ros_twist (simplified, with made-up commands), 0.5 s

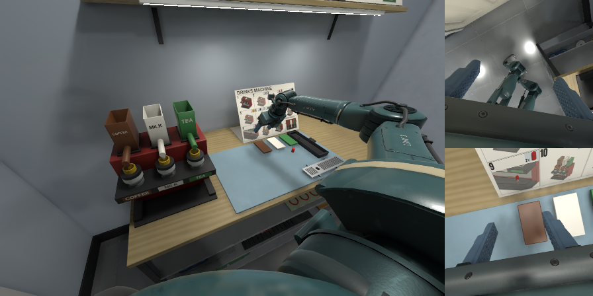R 533 -584 139, 47 -10 -87, -19 -98 1, 69. L 340 400 350, 0 -1 -100, 64 -76 1, 110. Base. Head -34 38. Camera 101 -48 528, 65 -44 -62, -56 -83 0

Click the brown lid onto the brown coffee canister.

right_twist: {linear: {x: -0.004, y: -0.030, z: -0.111}, angular: {x: 0.00, y: 0.00, z: 0.00}}
right_gripper: {position: 0.069}
left_twist: {linear: {x: 0.000, y: 0.000, z: 0.000}, angular: {x: 0.00, y: 0.00, z: 0.00}}
left_gripper: {position: 0.110}
cmd_vel: {linear: {x: 0.000, y: 0.000}, angular: {z: 0.000}}
head: {pan: 0.00, tilt: 0.00}
